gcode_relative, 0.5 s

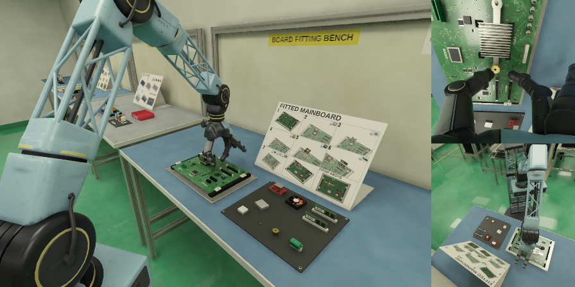R 736 -94 56, -1 0 -100, 85 -53 -1, 27, tips 0 -30 177, 30 124 157, 0 20 177, -30 125 157. Base. Camera -105 -378 527, 86 30 -41, 31 -95 -5

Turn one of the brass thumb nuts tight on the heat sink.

G91 G1 X-17.0 Y29.2 Z0.3 A0.0 B0.0 C0.0 S21.0
M100 (thumb) 0.0 4.6 -0.7
M100 (middle) 0.0 2.0 0.7
